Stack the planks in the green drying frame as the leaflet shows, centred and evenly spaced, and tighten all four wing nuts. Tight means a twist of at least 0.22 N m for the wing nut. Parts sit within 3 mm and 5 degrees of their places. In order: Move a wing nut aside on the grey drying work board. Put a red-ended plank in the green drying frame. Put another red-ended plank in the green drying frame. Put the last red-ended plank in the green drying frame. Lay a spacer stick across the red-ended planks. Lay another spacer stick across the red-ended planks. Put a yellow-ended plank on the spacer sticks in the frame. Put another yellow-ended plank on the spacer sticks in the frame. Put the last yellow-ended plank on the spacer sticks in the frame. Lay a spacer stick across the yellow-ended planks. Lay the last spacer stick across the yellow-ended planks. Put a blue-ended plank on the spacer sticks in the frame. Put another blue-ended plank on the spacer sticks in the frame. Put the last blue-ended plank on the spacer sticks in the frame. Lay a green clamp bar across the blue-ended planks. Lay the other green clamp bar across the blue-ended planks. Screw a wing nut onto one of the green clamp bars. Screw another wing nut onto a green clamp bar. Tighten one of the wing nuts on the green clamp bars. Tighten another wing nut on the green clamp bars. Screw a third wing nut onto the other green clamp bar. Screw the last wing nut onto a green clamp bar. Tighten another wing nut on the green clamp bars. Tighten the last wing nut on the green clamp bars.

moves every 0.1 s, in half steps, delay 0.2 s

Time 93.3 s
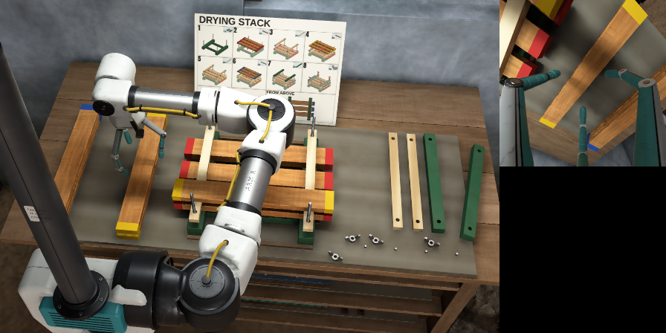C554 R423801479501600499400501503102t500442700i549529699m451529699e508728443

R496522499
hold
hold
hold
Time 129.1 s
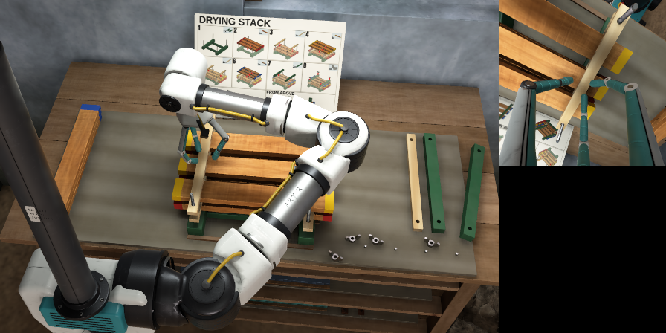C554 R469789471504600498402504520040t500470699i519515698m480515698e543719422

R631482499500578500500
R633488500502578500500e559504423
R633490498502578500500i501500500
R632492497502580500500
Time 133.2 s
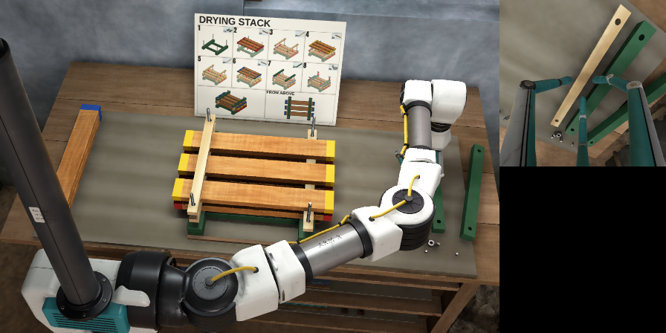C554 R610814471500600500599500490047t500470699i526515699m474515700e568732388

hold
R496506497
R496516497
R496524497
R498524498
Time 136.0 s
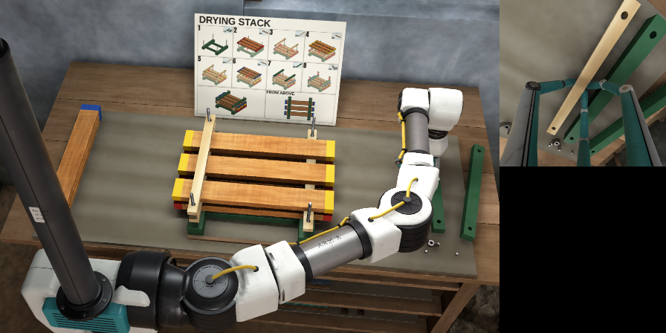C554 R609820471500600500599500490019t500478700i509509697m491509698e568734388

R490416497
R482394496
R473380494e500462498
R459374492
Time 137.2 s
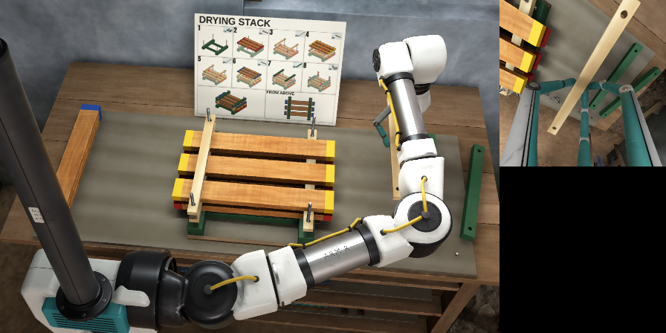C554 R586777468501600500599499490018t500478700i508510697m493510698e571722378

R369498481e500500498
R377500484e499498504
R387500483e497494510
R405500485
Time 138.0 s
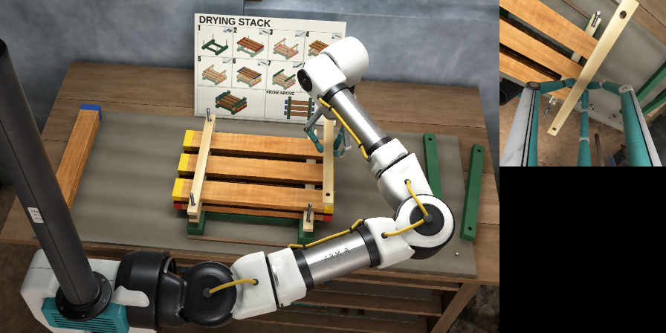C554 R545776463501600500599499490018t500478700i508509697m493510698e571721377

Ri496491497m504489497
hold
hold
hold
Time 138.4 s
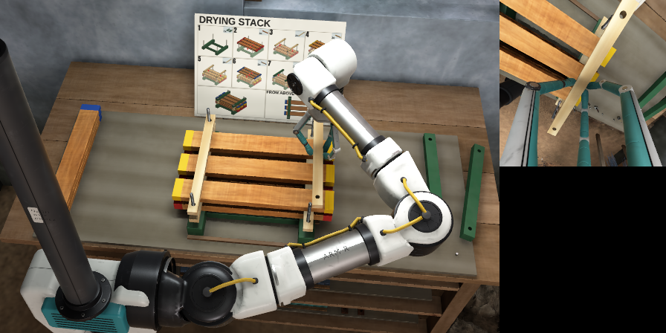C554 R541777462500600499600500490018t500478700i508509697m493510698e571721378

Ri495493498m506492497
hold
hold
hold
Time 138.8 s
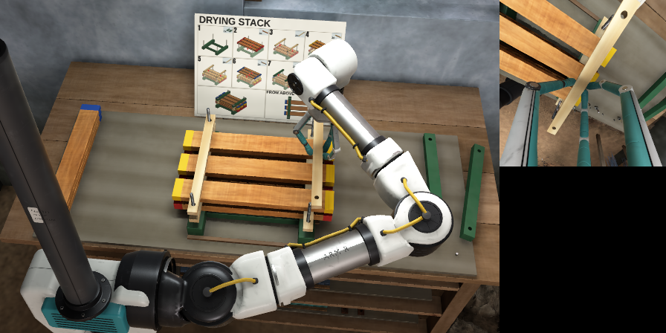C554 R541777462500600499600500490018t500478700i508509697m493509698e571721378

hold
R494500499501502504500
R492502499503502506500
R490504499503502508500
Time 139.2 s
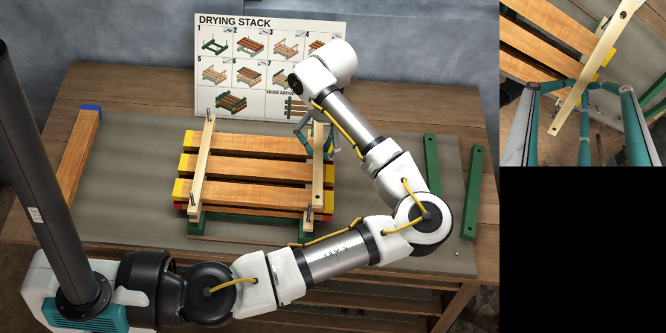C554 R541777462500600499600500490018t500478700i508510697m493510698e571721378

R490504499503502510500
R488506498
R490508499501500506500
R492510499
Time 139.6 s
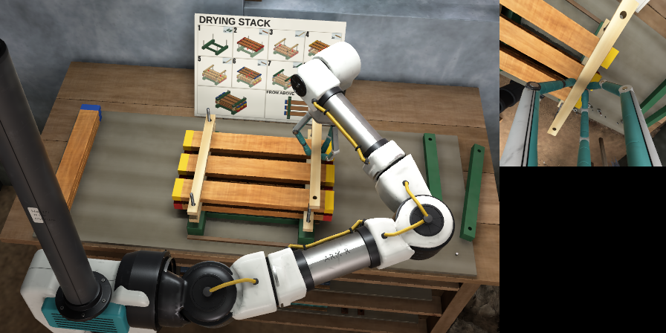C554 R539778463495600500599505489018t500478700i508510697m493510698e572722376

R494510499
R496510497
R496510497
R498510498
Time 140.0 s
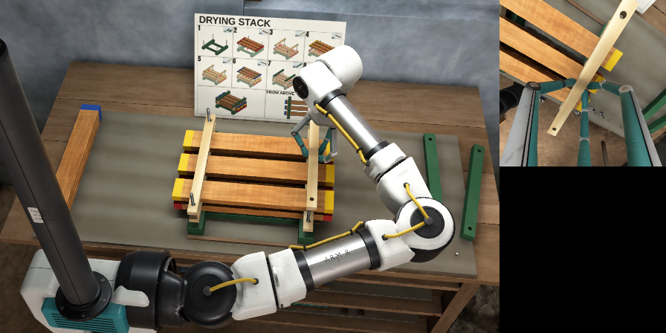C554 R538780463492600501599508489018t500478700i508510697m493510698e572722376

R498510498i495492497m505490497
hold
hold
hold
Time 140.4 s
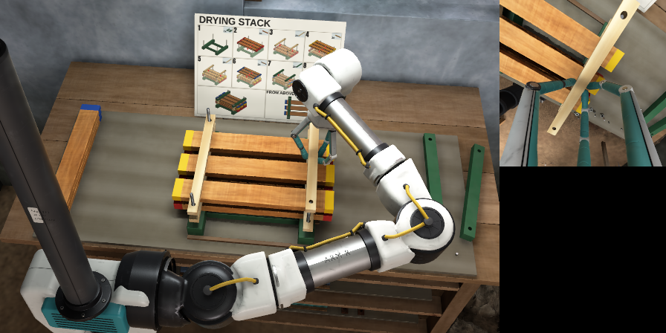C554 R538782463492600501599508489018t500478700i508510697m493510698e572723376

hold
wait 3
R496508497
R496520497
R496534497
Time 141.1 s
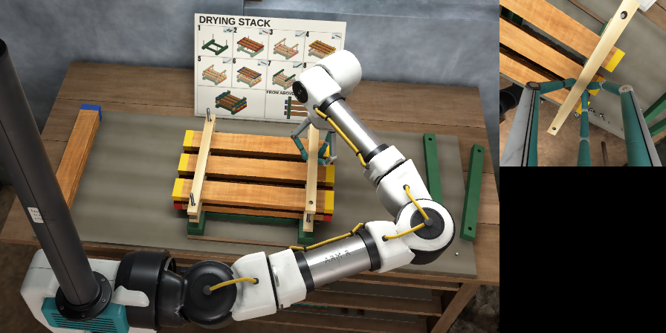C554 R538783463492600501599508489018t500478700i508510697m493510698e572723376

R498538500
R498538498
R498534498
R498528498
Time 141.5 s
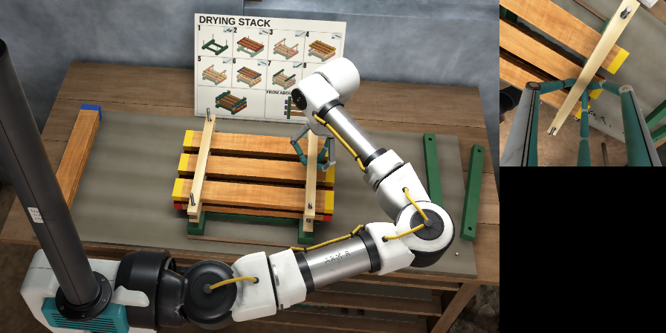C554 R538789463492600501599508489018t500478700i508510697m493510698e572725375

R498522500
R496516497
R498510498
hold
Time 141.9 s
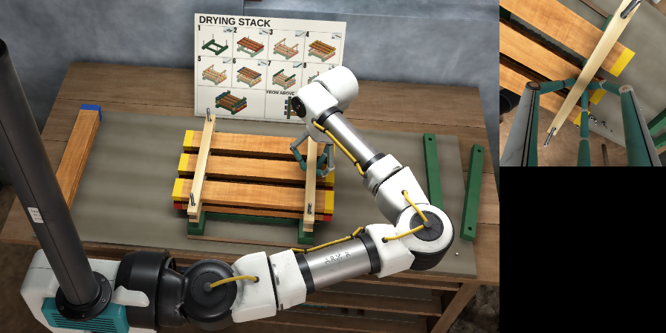C554 R538795463492600501599508489018t500478700i508510697m493510698e572727375

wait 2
Rt500507498i498496499m502495499
R498496500t500501500i500500501m500500501
Rt500499500i501501500m499500500
R496494499t500499500i502501500m498501500
R496482497t500498500i503501500m497501500
R492468499t500498500i503501500m497501500
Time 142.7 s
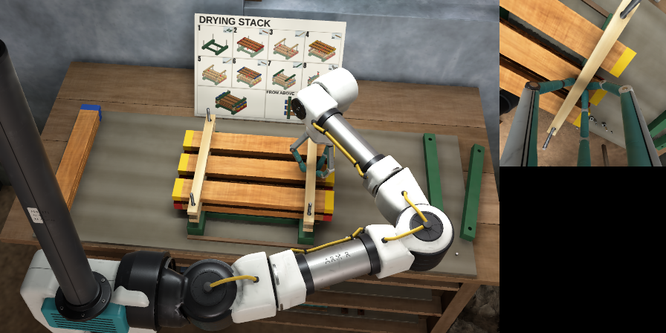C554 R538796463492600501599508489020t500476700i508510698m493510698e573727375

R469452502t500492500i511504501m487505501
R441446506t500488499i517506501m482506501e490474529
R406452512500500498500t500485499i521508501m479508501
R383462515t500484500i520508502m481508501
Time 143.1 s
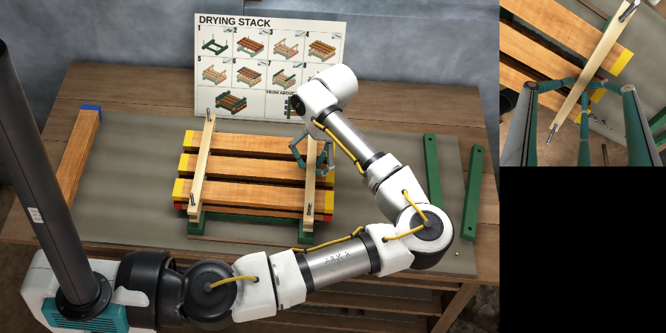C554 R537791463492600501599508489029t500472700i513512698m487512698e572726376

R369474517498500498500t500484500i518509501m483509500
R366482518t500483500i516509500m484509500
R364488518t500490500i511506500m489506500e461474578
R365492516500500498500t500497500
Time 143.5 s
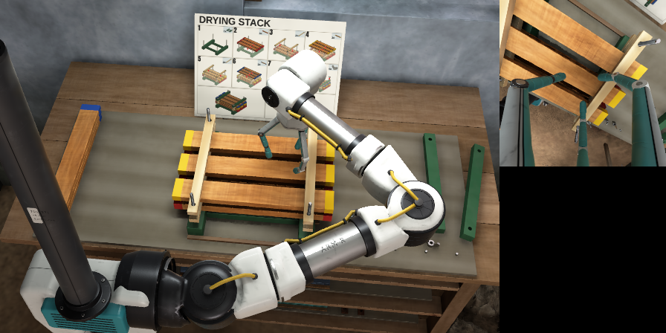C554 R518784466494600501599506489079t500451700i538522700m462523700e568721386

R365492516t500501500
R365494516m499500500
R364496518500500500500
R364498518e429480581
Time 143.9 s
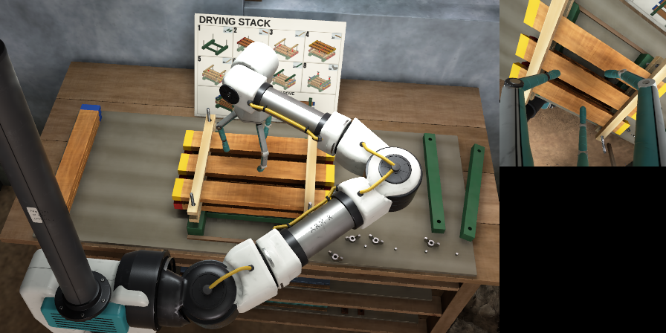C554 R495783469495600500599505489101t500442700i549528700m451529700e560716401

R364498518500500500500
R365498516
R365498516500500498500
R365498516
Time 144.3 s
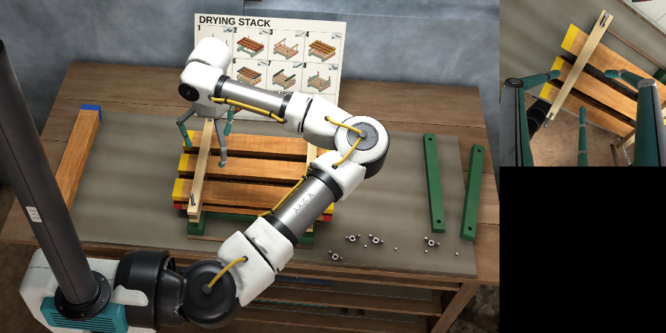C554 R471783473496600500599504489101t500443700i549528700m451528700e546712417

R364496518
R365496516e383424543
R367498517e373396527
R368496519502500498500e362398520
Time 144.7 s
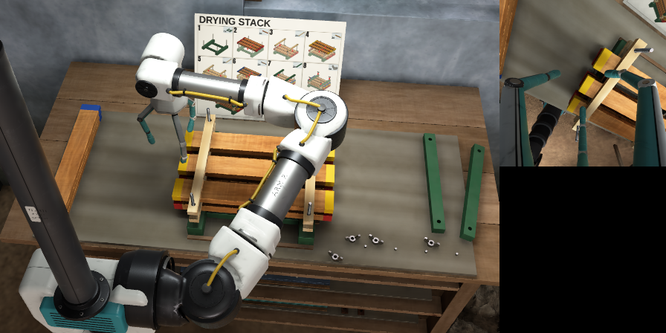C554 R447783476497600500599503489101t500443700i549528700m451528700e529710430

R367502516e362440522
R366506518e366470522
R366512518e370492521
R368516519502500500500e370512521
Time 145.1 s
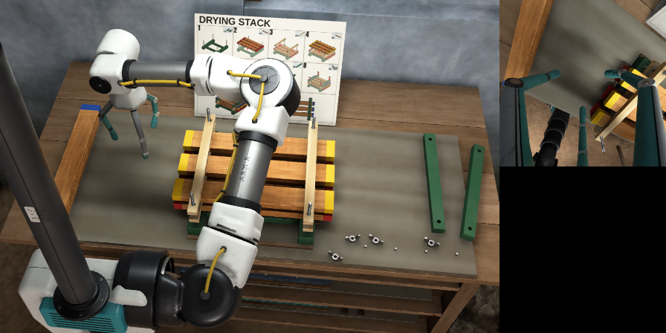C554 R424783479498600499599502489101t500443700i549528700m451528700e504694436

R369526517500500498500e368530519
R373536515
R381552514
R395566512502500500500
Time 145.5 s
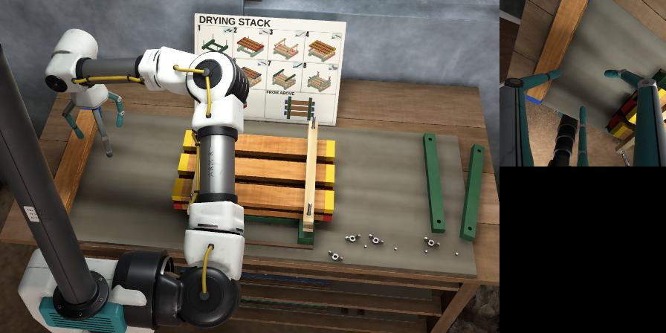C554 R401786483499600499599501489101t500443700i549528700m451528700e480695439

R424576508
R451576504
R477562503502500500500e467538504
R492546501
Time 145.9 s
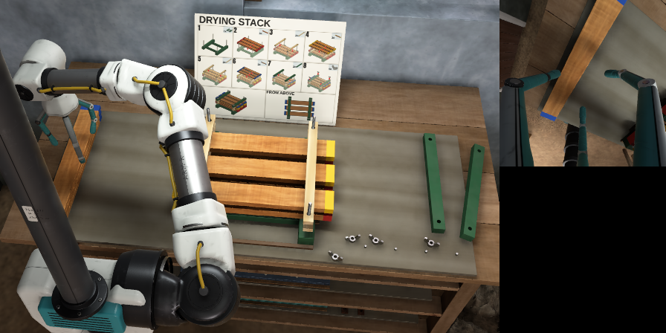C554 R382797486500600499599500489101t500443700i549528700m451528700e460706441

R498524498
hold
hold
R500498498
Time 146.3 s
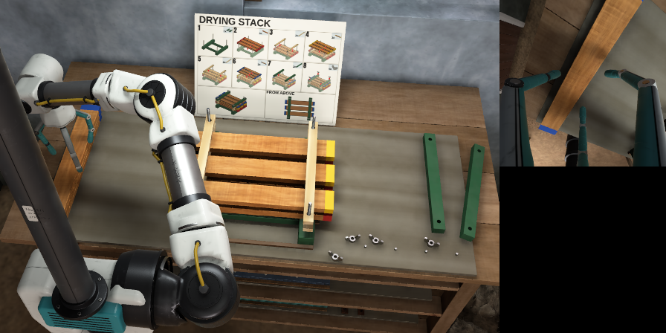C554 R379807486500600499599500489101t500443700i549528700m451528700e456711442

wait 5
R502500498
hold
hold
hold
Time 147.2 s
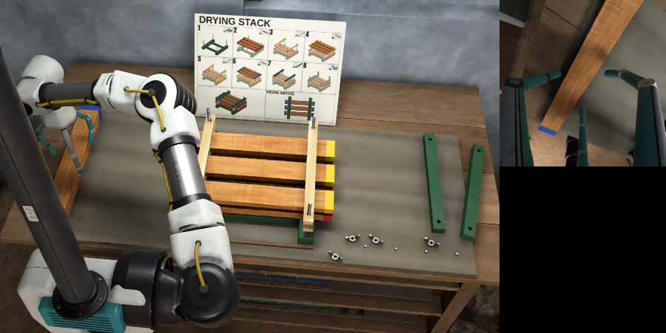C554 R379807486500600499599500489101t500443700i549528700m451528700e457711442

hold
R500508500
R500520500
R500528500
R498528500
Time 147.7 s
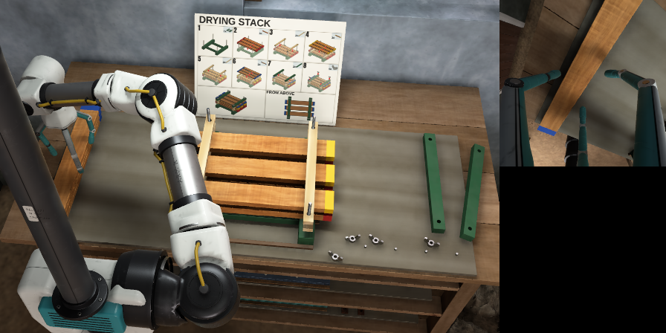C554 R379808486500600499599500489101t500443700i549528700m451528700e457711442

R500524500
R500518498
hold
hold
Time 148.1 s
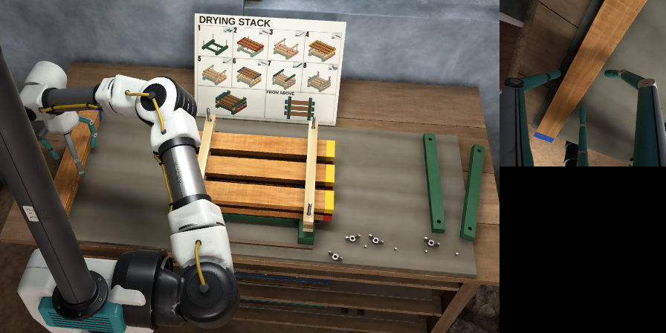C554 R379813487500600499599500489101t500443700i549528700m451528700e456714443

hold
Rt500503500i498499500m502499500
Rt500508500i493496500m507496500
Rt500512500i490494500m510494500
Rt500512500i490494500m510494500
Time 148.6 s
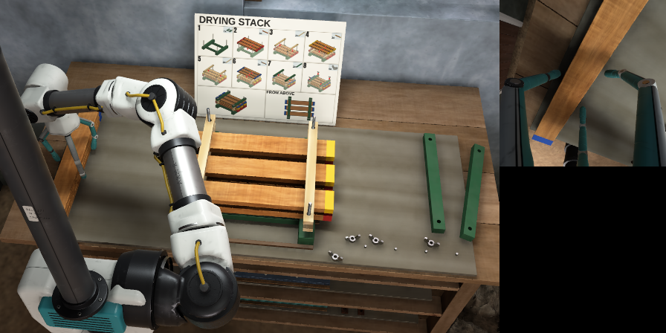C554 R379814487500600499599500489100t500443700i549528700m451528700e456715443

Rt500505500i490494500m510494500
Rt500497500i489494500m510494500
Rt500501500i495497500m505497500
Rt500514498i488493497m512493497
